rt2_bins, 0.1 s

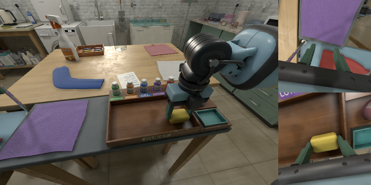R 427 -179 44, 0 1 -100, 2 -100 -1, 66. L 481 341 149, -1 0 -100, -100 -1 1, 49. Base. Head -9 42. Camera 234 -13 338, 73 -11 -67, -15 -99 0

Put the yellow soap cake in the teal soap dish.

0 127 125 135 128 128 128 110 128 128 128 128 128 128 142 128 128 128 128 128
